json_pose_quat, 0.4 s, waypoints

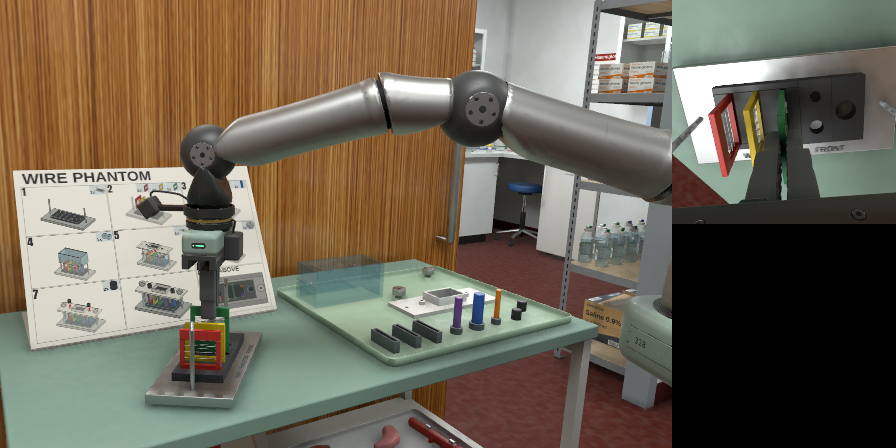R 741 -167 957, 0 0 -100, -25 -97 0, 4. Base. Camera 739 643 1242, -21 -96 -19, -98 21 4
{"arm": {"position": [0.741, -0.167, 0.957], "rotation": [0.001, 0.992, -0.125, 0.001], "gripper": 0.004}, "base": [0.000, 0.000, 0.000]}

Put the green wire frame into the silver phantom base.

{"arm": {"position": [0.741, -0.167, 0.947], "gripper": 0.000}}
